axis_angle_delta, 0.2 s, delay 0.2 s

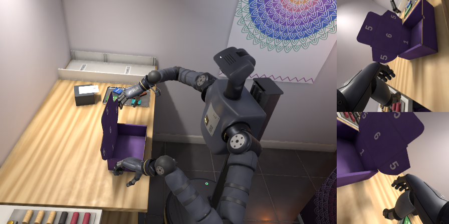R 490 -281 967, 26 -12 -96, 92 32 21, 67, tips 15 6 124, 21 88 126, 4 88 125, -12 88 121, -28 90 109. L 538 201 975, 51 9 -85, -47 86 -19, 45, tips 15 -17 124, 22 -77 125, 4 -77 126, -12 -78 122, -27 -80 109. Base. Camera 565 833 1834, -21 -75 -62, -98 20 9

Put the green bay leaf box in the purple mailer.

right position: 1.8 -2.5 0.0; rotation: 0.25 0.06 -0.97 17.5; gripper: 6.7; thumb: 0.0 0.0 0.0; middle: 0.0 0.0 0.0; ring: 0.0 0.0 0.0; little: 0.0 0.0 0.0
left position: 0.0 0.0 0.0; thumb: 0.0 0.0 0.0; index: 0.0 -0.1 0.1; middle: 0.0 0.0 0.0; ring: 0.0 -0.1 0.0; little: 0.0 0.0 0.0
base: 0.0 0.0 0.0
